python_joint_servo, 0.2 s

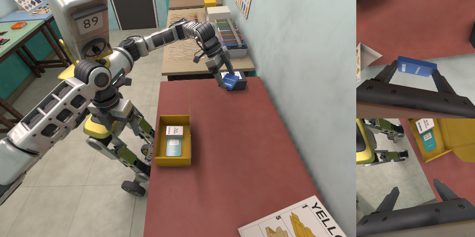R joints 135 62 -93 129 -49 104 -23, 262 -218 302, 0 0 -100, 100 8 0, 89. L joints 98 44 -75 100 -104 83 -138, 547 162 271, 54 -14 -83, 25 97 0, 87. Torso joints 381. Base. Camera 564 -457 731, -25 59 -77, 95 32 -7
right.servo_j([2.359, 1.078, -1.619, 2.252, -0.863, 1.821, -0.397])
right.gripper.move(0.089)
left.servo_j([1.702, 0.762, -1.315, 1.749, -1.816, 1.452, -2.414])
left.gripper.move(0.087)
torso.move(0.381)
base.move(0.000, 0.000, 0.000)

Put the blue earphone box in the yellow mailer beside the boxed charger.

left.servo_j([1.760, 0.725, -1.270, 1.790, -1.735, 1.508, -2.426])
left.gripper.move(0.078)
